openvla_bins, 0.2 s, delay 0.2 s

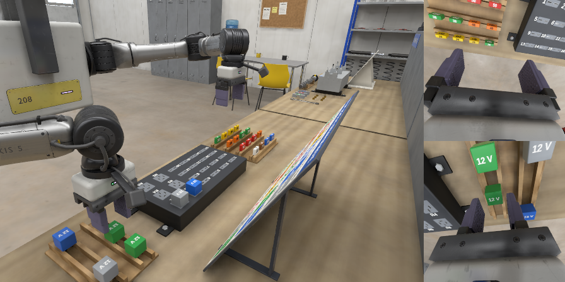R -190 142 493, -3 91 41, -54 33 -77, 40. L 59 -138 843, -3 91 41, -55 32 -77, 94. Base. Camera 409, 3 -91 -41

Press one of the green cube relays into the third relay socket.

128 141 133 128 128 128 109 128 128 128 128 128 128 255 128 128 128
